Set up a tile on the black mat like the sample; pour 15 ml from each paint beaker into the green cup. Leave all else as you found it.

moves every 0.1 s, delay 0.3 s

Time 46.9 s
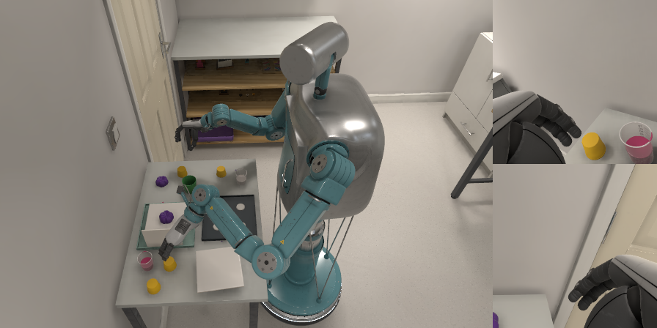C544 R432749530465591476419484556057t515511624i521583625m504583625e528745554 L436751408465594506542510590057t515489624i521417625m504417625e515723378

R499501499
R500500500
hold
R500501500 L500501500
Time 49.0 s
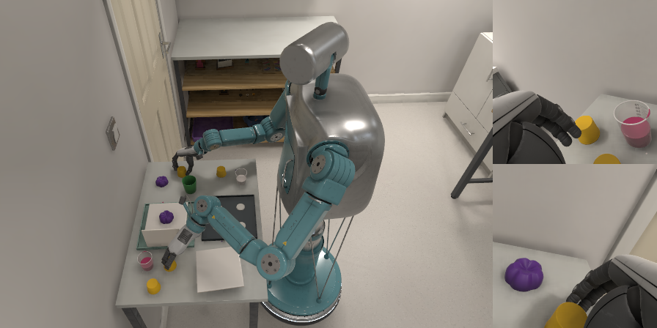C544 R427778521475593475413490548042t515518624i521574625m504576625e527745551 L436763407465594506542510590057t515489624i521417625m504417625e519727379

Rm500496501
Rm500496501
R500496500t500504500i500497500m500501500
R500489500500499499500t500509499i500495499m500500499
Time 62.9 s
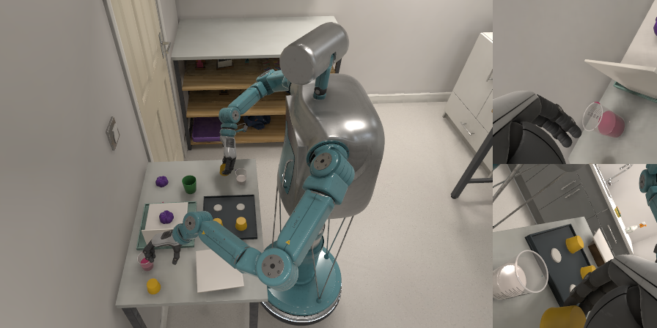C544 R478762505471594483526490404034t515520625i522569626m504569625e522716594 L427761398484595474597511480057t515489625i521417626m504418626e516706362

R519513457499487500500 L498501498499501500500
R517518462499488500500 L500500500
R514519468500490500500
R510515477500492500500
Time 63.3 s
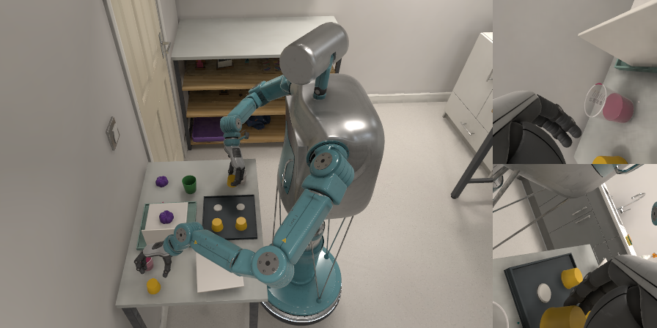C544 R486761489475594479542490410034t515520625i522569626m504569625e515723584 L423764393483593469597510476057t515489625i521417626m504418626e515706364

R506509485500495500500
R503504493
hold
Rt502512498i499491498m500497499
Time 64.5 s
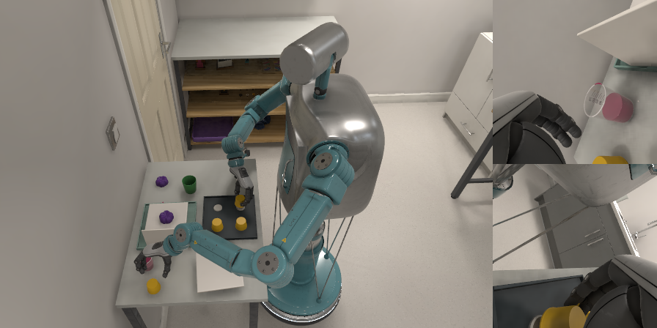C544 R493771473479594474557490418034t516520625i521569626m504569625e511731570 L423764393483593468596509475057t515489625i521417626m504418626e515706364

R500507499
R499504500t501509498i499493498m500498499
R500501501t500503500i500498500m500499500
R500500501t500499500i500501500m500501500
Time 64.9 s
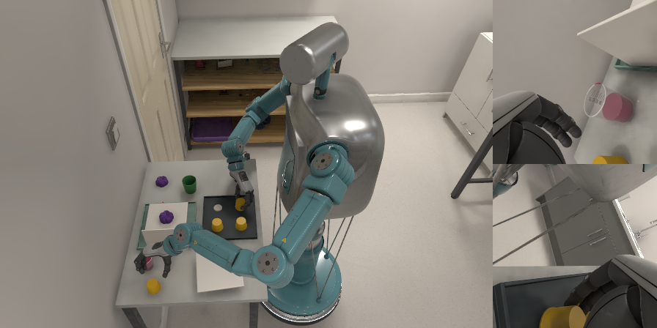C544 R493776473480595475556490418034t516520625i521569626m504569625e512732569 L423764393483593468596509475057t515489625i521417626m504418626e515706364

Rt500499500i500501500m500501500
Rt500498500i500502500m500502500
Rt500498500i500502500m500503500
Rt500495500i500507500m500507500
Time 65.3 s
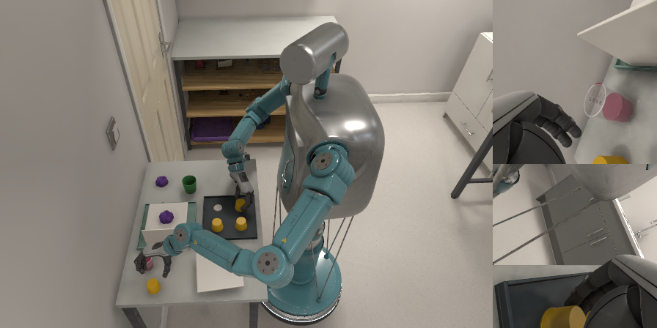C544 R493777473480595475556490418036t515519625i521570626m504569625e513732569 L423764393483593468596509475057t515489625i521417626m504418626e515706364

Rt500494500i500509500m500509500
Rt500497500
hold
R500499500 L500501500
R501494501 L499505498
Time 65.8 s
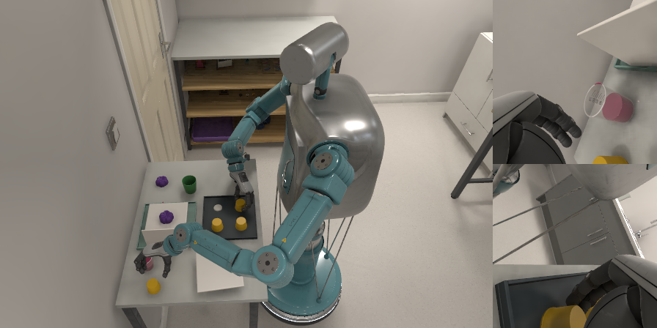C544 R493777473480595475556490418048t515514625i521577626m504576625e512732569 L423764393483593468596509475057t515489625i521417626m504418626e515706364

R502488504t500499500i500502500m500502500 L498510497
R503480508499501499500t500498500i500503500m500503500 L497517495
R503474513497502498500 L496522493500500501500
R499473520495504496500 L496523492
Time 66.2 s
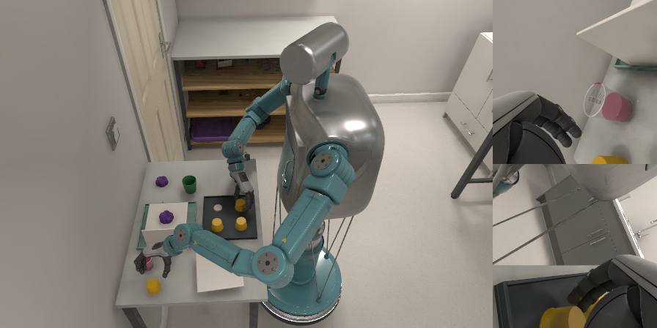C544 R493776473480595475556490418052t515513625i521580626m504580625e512732569 L423765393483593468596509475057t515489625i521417626m504418626e515707364

R496474526492507494500 L496521493t500497500i500503500m500503500
R492477531489509493500 L497515495t500495500i500505500m500505500
R490480534487510492500 L498510497m500506500
R489482535487511491500 L499505499t500496500i500505500m500506500
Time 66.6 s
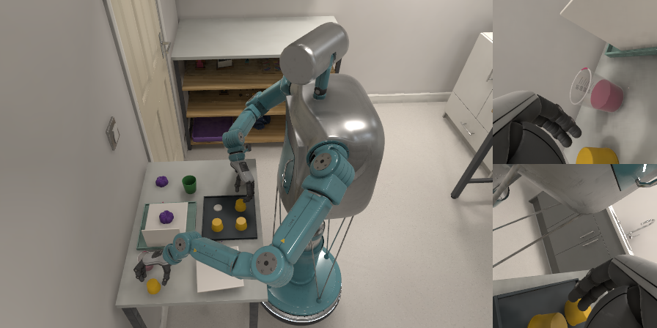C544 R494764479483594471552484416057t515511625i521583626m504583625e515726579 L421774390482593468596510475057t515489625i521417626m504418626e515711367

R488482536487511491500 Lt500496500i500505500m500506500
R488482536487511492500 Lt500496500i500506500m500506500
R488482535487511492500 Lt500495500i500506500m500506500
R490484532487510492500 Lt500495500i500506500m500506500
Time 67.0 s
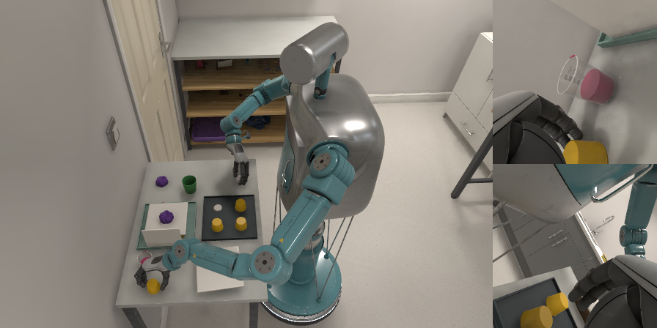C544 R490756491488590458538466414057t515511625i521583626m504583625e522721591 L420778388482593468596510475047t515485625i521422626m504424626e514712368

R491486528489509493500 Lt500499500i500506500m500506500
R493490521492506495500 Lt500497499i500502499m500501499
R495493513495504497500 Lt500492499i500503499m500501499
R498497506 Lt501486497i499504498m501502498
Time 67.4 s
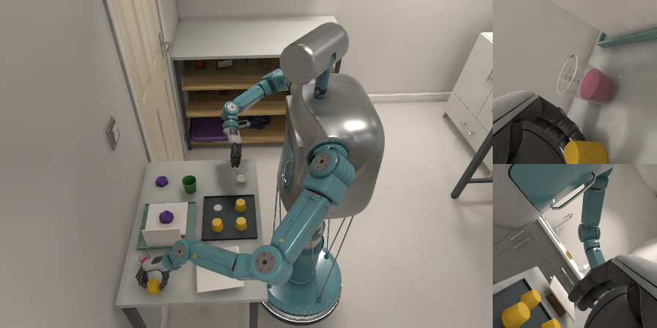C544 R486748505491582444520446418057t515511625i521583626m504583625e533714600 L420778388482593468596510475037t515481625i521429626m504430626e514712368

Li499506499
Lt501488498i499508499m500505499
hold
hold
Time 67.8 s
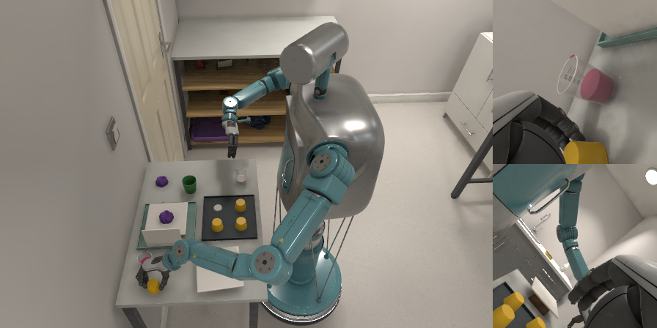C544 R483745511491578438511439422057t515511625i521583626m504583625e537712603 L420778388482593468596510475035t515480625i521430625m504431626e514712368

hold
L501496500
L501490501
L504481506500501500500
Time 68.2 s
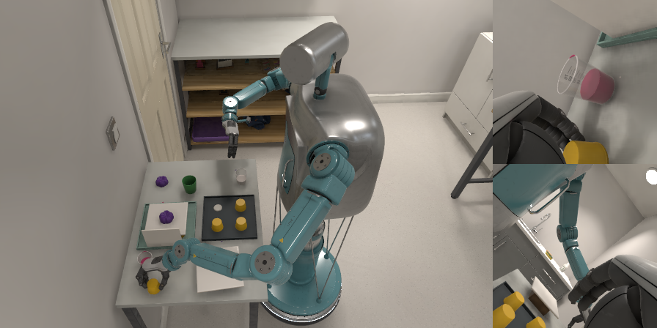C544 R483745512491578438511439422057t515511625i521583626m504583625e537712603 L420778388482593468596510475034t515480624i521430626m503431626e514712368

L508474512500503500500e502487490
L513468520500504500500
L516464526500505500500
L518462530500506499500
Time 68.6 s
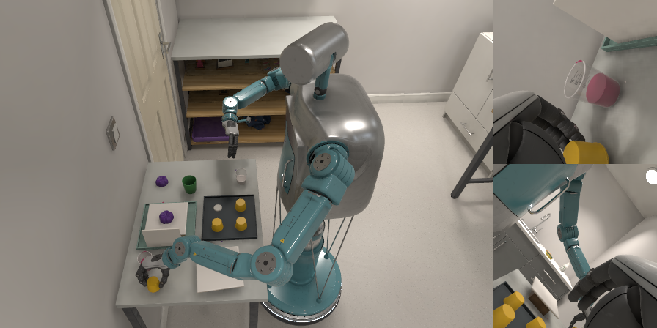C544 R483745511491578438511439422057t515511625i521583626m504583625e537712603 L421774390482593468596510475034t515480625i521430626m503431626e515710366

L519461531500507499500
L520464533500507500500
L521467534500507500500
L523475537500507499500
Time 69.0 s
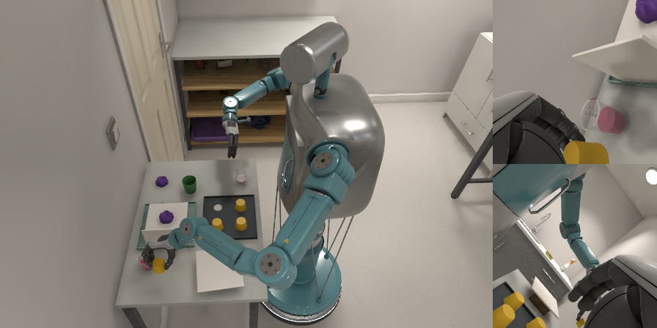C544 R483745511491578438511439422057t515511625i521583626m504583625e537711603 L428757402479593470594510467034t515480625i521430626m503431626e517703361

L524482540500507499500e491498506
L526491543501507500500e489502510
L527497545500506500500
L528500545500506500500
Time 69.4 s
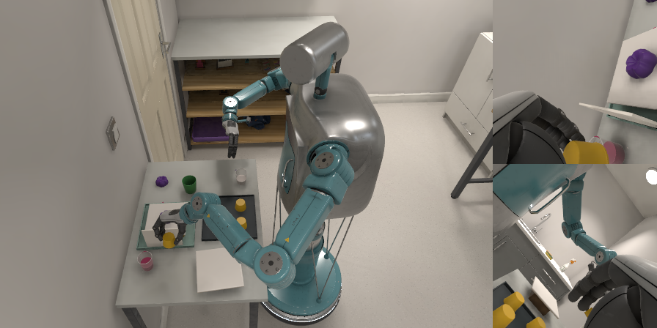C544 R484745511491578438511439422057t515511625i521583626m504583625e537711603 L436745415477593472590510458034t515480625i521430626m503431626e515702361

L528502546500507499500
L526508544500507499500
L525515541500507500500
L524523538501507500500
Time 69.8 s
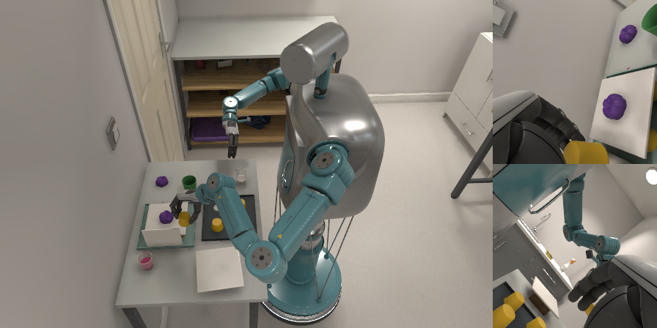C544 R483745511491578438511439422057t515511625i521583626m504583625e537712603 L447743434474593474586510450034t515480625i521430626m503431626e510705367

L522530536501507500500e498520522
L521534535500507500500e499520523
L521535533500507500500
L519534531500506500500
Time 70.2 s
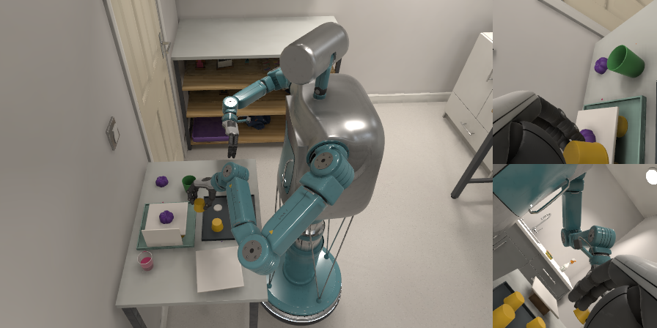C544 R483745512491578438511439422057t515511625i521583626m504583625e537711603 L459750453472593478580510440034t515480625i521430626m503431626e506715379

L517530527500505500500
L512521520500504500500
L508513513500503500500
L504507506
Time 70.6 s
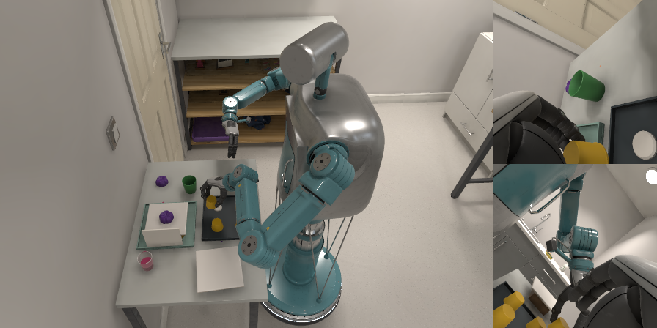C544 R483745512491578438511439422057t515511625i521583626m504583625e537712603 L466763466470593480574510434034t515480625i521430626m503431626e507722386

Lt500488498i500507498
hold
hold
hold
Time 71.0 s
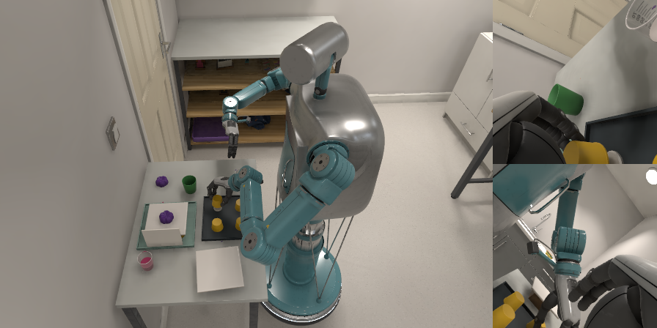C544 R483745512491578438511439422057t515511625i521583626m504583625e537711603 L470770472469593481571510431034t515480625i521430626m503431626e509726391

L499502500501500500500
L499505499501500499500
L499510499
L499512500500500499500
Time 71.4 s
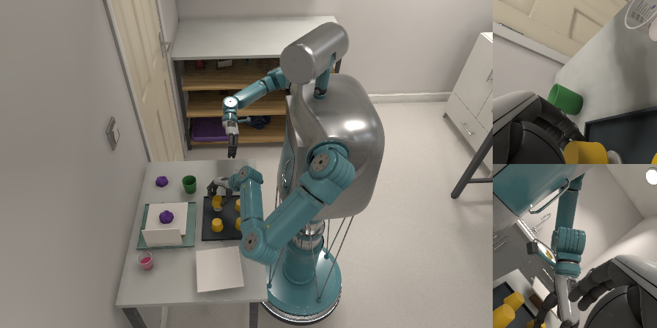C544 R483745512491578438511439422057t515511625i521583626m504583625e537712603 L470770472469593481571510431034t515480624i521430625m503431626e509726391

L499512500
L499510500501500499500
L499508500e500499499
Lt500491499i500505499m501503499
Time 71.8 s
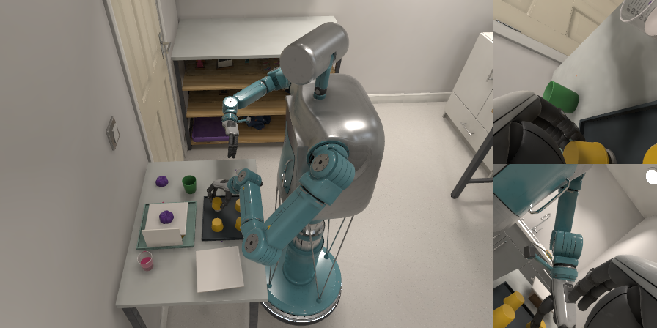C544 R483745511491578438511439422057t515511625i521583626m504583625e537712603 L469773472470594482572509431034t515480624i521430625m503431626e510727391

Lt500497500i500502500m500501500
L501500500t500501500i500499500m500499500
Li500498500
Lt500501500i500498500m500498500
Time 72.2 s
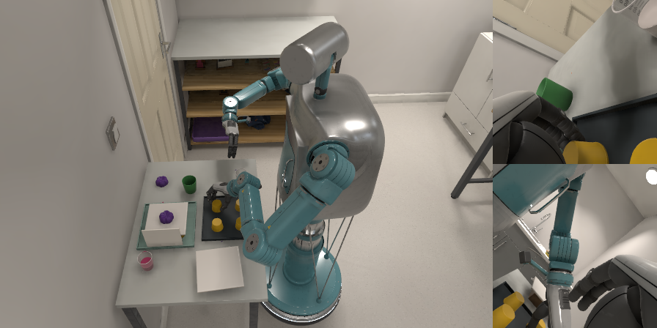C544 R483745511491578438511439422057t515511625i521583626m504583625e537711603 L469777472471594483572509431035t515480625i521430625m504431626e510727391

Lt500502500i500498500m500497500
Lt500505500i500494500m500493500
Lt500506500i500492500m500490500
Lt500504500
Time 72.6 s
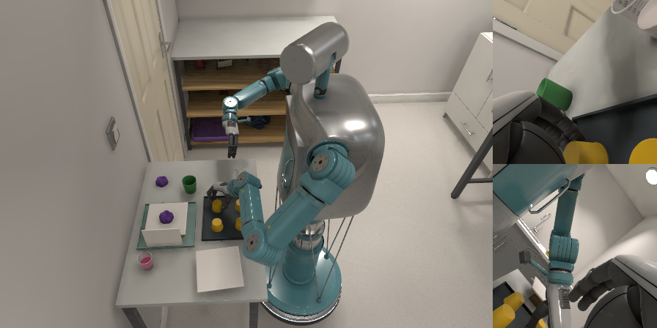C544 R483745511491578438511439422057t515511625i521583626m504583625e537711603 L469777472471594483572509431038t515482625i521428626m504430626e510727391

Lt501501500
L500499500
L502494501m501500500
L503488502t500496500i500503500m501504500
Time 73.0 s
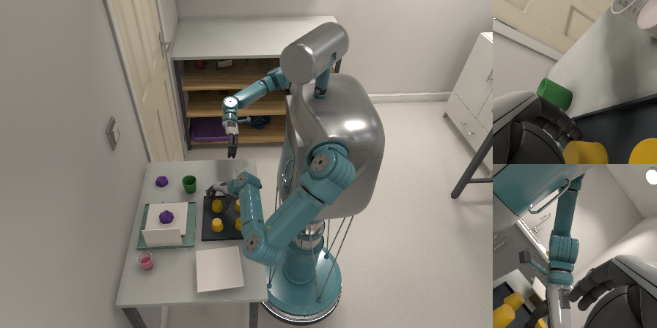C544 R483745511491578438511439422057t515511625i521583626m504583625e537711603 L469777472471594483572509431052t515487625i521421626m504420626e510727391

L506481502501502500500t500494500i500505500m500506500
R500500499t500503500i500498500m500497500 L507476499502503501500i500505500m500506500
R499501494t500505500i500492500m500495500 L506475493505506501500t500499500i500501500m500502500
R498503487t500505500i500490500m500495500 L505478487508509501500t500495499i500504499m500503499
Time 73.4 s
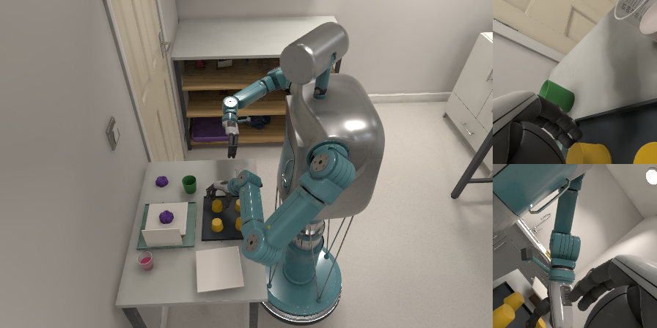C544 R483745512491578438511439422057t515511625i521583626m504583625e537711603 L470773473471594483571510431049t515485625i521422626m504421626e509726390

R497505475t500504500i500495500m500495500e487513489 L503483482510512502500t500498500i500502500
R495507464t500504500i500497500m500495500e482518483 L502487478511514502500t500497499i500502499
R493508456t500504500m500496500e478522477 L501489472512514502500t500494499i500504499m500503499
R493509452t500501500i500497500m500499500e476523472 L501491465511512502500t499500500i499500500m500500501
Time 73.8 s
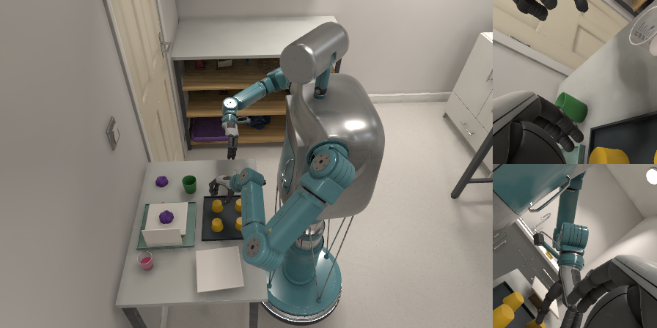C544 R483745509491578438511439422048t515515625i521576626m504579625e536713601 L473764470468594492565515426042t515481625i521425625m504425626e510722383

R493510449t500505499i500495499m500498499e475522469 L502495457509511502500i500499501m500499501
R493510449t500502500i500500499m500499500e475520467 L502498451508510501500t500503501
R493510450e476517465 L502500447508509501500
R493510450e478515463 L502501445507508501500
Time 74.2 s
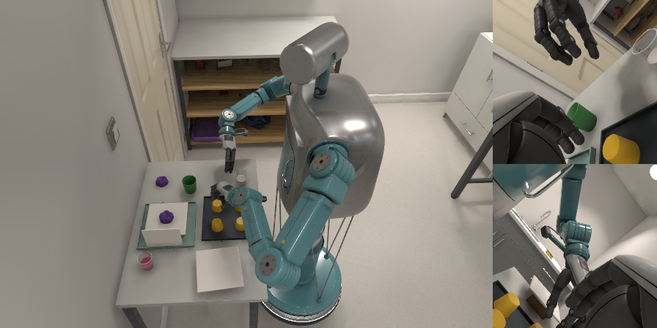C544 R481749491491578438511439422040t515519625i521573626m504574625e527722592 L473759459465593513549530418033t515476624i521429625m504428625e520711363

R493510449e479514460 L502501444507508501500
R493510449e481512459 L501500443508508501500
R492510450e482510458 L501500443507508501500
R492510450e485508456 L503501444507509501500
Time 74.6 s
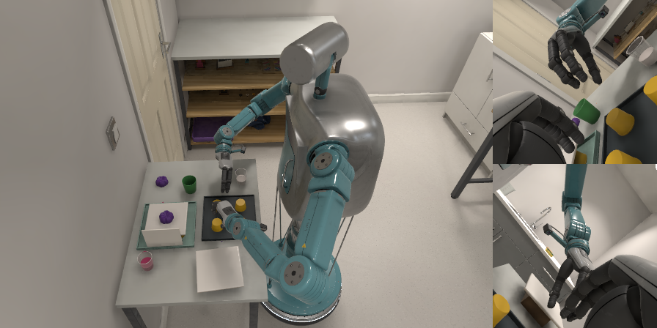C544 R478753470491578438511439422037t515521625i521573625m504573625e517730577 L475759438466590528537540416038t515479625i521427626m504427626e533694349

R493510450e487506454 L504502444506509500500
R493510450e490503453 L503502444506509500500e507503499
R493509454e492501455 L502504444506508501500
R495508460e495499460 L502506445506508501500
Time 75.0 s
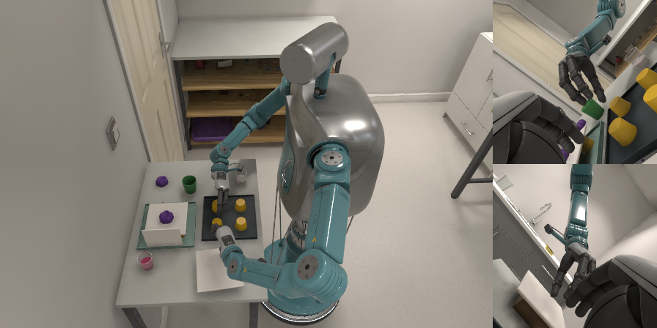C544 R475758448491578438511439422037t515521625i521573625m504573625e509734558 L476758414467585541526550418038t515479625i521427626m504427626e539682345

R496506472e497499471 L501508450505507501500
R497504482e499499481 L501510458504506500500
R498502492e500499491 L501509470503504500500
Re500499498 L500507482502503500500
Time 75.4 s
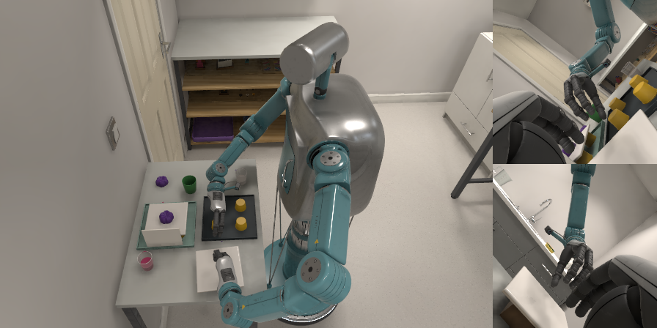C544 R473762428491578438511439422037t515521625i521573625m504573625e506735539 L477759390471580553516558420038t515479625i521427626m504427626e540684345

L500505492
hold
hold
hold
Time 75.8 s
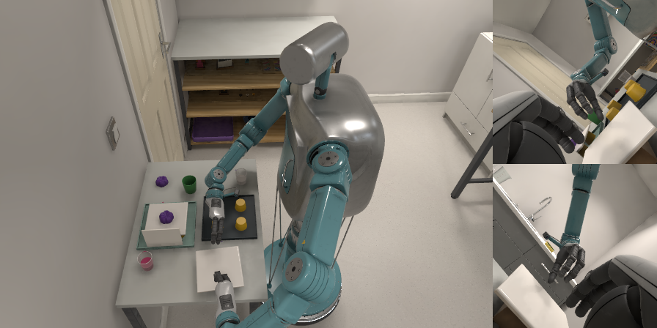C544 R472763423491578438511439422037t515521625i521573625m504573625e506734533 L478762376474577558511562422038t515479625i521427626m504427626e533690348

R500503497499500499500 L499503503
R501506494 L499506507
R502511490 L499510513499500500500
R502514487 L499513516
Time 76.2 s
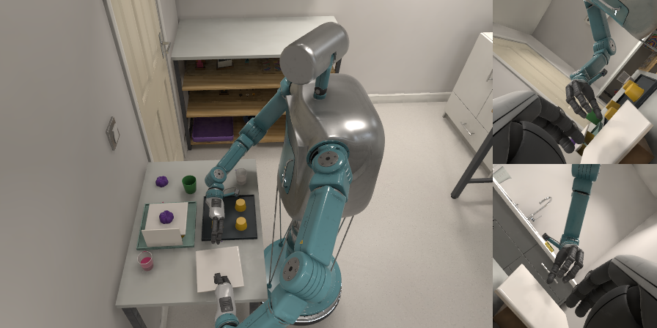C544 R472763423491578438511439422037t515521625i521573625m504573625e506734534 L478763376475577558510562422038t515479625i521427626m504427626e532690349

R502515486e502499484 L498515516
R502513487t500503500i500498501m500497500e499497487 L498514514t500496500i500503500m500504500
R501510491t500505500i500496501m500495500e498497490 L499510510t500493500i500506500m500506500
R501506494t500506500i500496500m500495500e499497494 L500506507m500506500
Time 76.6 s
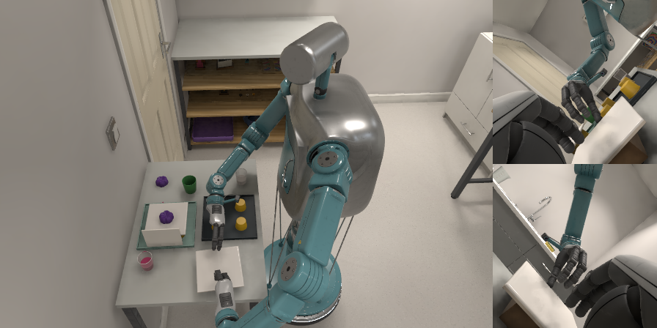C544 R473768419492577437511438422037t515521625i521573625m504573625e508735528 L478768381475578558510561422038t515479625i521427626m504427626e531692349

R500503497t500505500i500493500m500495500 Lt500494500i500506500m500506500
Rt499500500i500494500m500495500 Lt500499500i500506500m500506500
Ri500494500m500495500 Li500506500m500506500
Ri500493500m500495500 Li500501499
